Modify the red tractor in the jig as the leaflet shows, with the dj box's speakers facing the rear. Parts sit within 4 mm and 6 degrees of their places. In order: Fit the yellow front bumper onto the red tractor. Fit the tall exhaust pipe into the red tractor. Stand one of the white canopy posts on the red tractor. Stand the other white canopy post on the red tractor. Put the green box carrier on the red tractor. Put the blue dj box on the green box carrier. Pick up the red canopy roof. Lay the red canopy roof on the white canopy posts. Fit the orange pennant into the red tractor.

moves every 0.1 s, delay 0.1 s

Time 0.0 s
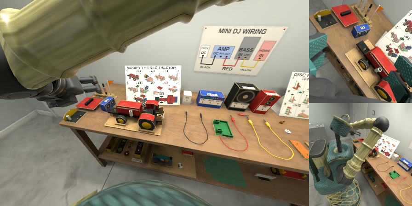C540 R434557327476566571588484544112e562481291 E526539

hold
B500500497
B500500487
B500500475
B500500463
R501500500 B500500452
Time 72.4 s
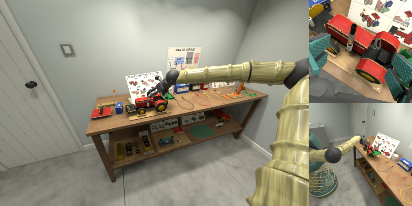C531 R501585427456570556578498563112e630526336 E481530

R451489493494482493500
R452491496494483493500
R453498499494484493500
R454506502494484493500
R454513505495483493500
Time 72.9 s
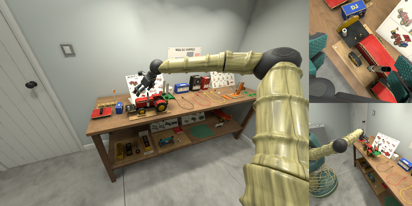C531 R475581424453582532554498584112e608521349 E481530

R454518508496483493500
R455522511497484492500
R456525514498484492500
R456525516498484492500
R456525519499484491500
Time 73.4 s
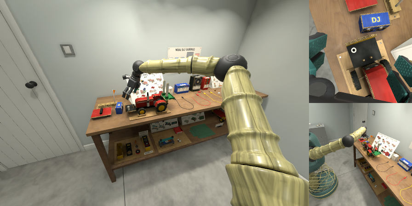C531 R450591429460591510524500597112e578529364 E481530

R457526522500484491500
R458525523500485492500
R464523524501487493500
R469521523502489493500
R476516518502491495500
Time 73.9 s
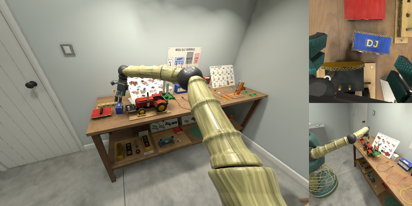C531 R427605441473596498495501600112e541543372 E481530

R482511512502494496500
R492505507
hold
R501498501501500500500
hold
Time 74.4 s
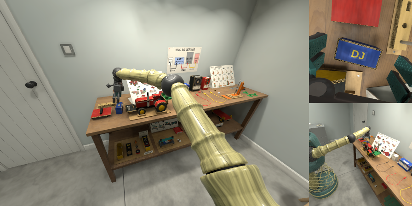C531 R419611446480598497485500599112e525550372 E481530

hold
hold
hold
R502500501
R502500502
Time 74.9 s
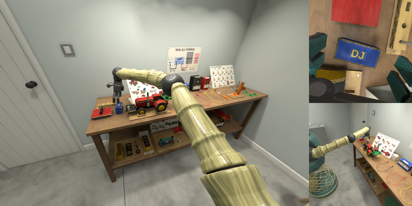C531 R419610446480598497485500599112e525550372 E481530

hold
hold
hold
R503511499
R505523499
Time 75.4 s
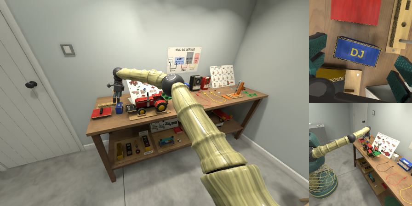C531 R420611447480598497485500599112e525550372 E481530

R504531499
R502532499
R499528498
R497520499
R497511499
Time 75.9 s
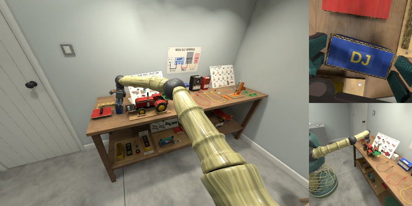C531 R421626446480598497485500599112e528556374 E481530

hold
R500499500
R500499500501500500489
R500500500
hold
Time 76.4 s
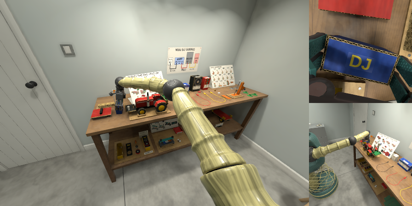C531 R421628446480598498485499599109e527558374 E481530

hold
R500500500500500500497
hold
R500498499
R500489499
R500477500
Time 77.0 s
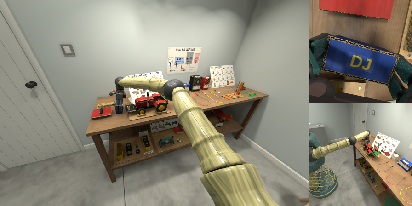C531 R421628446480598498485499599103e527557374 E481530

R500465500e498482495
R499461499e496481494
R499465500e496485495
R500476500e497490497
R500487500
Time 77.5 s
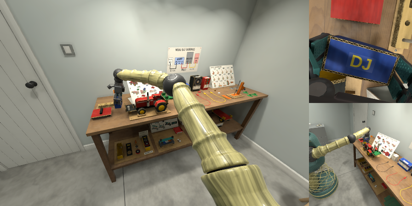C531 R421611446480598498485499599102e526549372 E481530

hold
hold
hold
hold
hold
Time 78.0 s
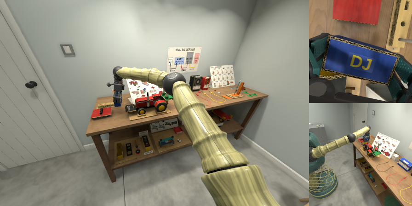C531 R421608446480598498485499599102e526548372 E481530

R499500499
hold
hold
hold
R506489501
R514478502500499500500
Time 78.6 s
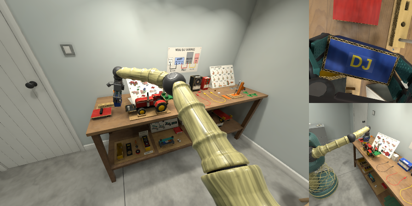C531 R421608446480598497485499599102e526548372 E481530

R526469504
R535467505500499500500
R542469508500498500500
R546472508500498500500
R548473508500498500500
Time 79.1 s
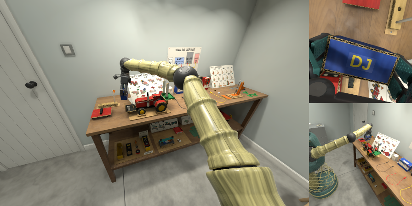C531 R438592449480598498482499598102e539541371 E481530

R547473507500498500500
R547474507499498500500
R548475508499498499500e529489494
R549474508500498499500
R548474508500498500500
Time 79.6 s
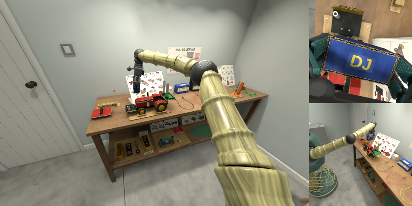C531 R465578454480598497479499598102e558534369 E481530

R548475508500498500500
R548478508500498499500
R548478508500498499500
R548478508500498500500
R549479508500498500500
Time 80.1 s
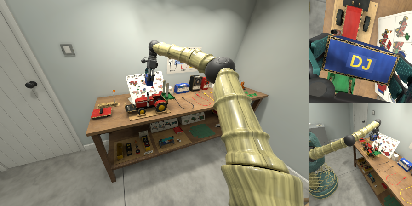C531 R491565458480598496475498597102e573531366 E481530

R549479508500498499500
R549482508500498499500
R548487507500498499500
R546493507500498499500
R542497507
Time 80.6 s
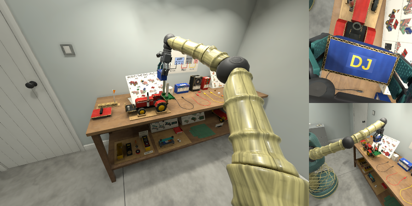C531 R518556463480598496471498596102e585530363 E481530

R536502506500499500500
R530507505501498500500
R525515504
R520522503
R514532501
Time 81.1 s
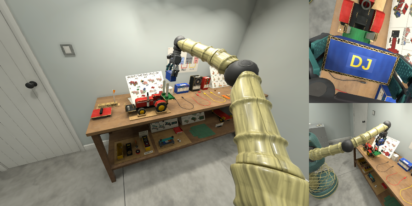C531 R536561466480598496469498595102e594533361 E481530

R509540500
R505546500
R503546500
R501538500
R501525499
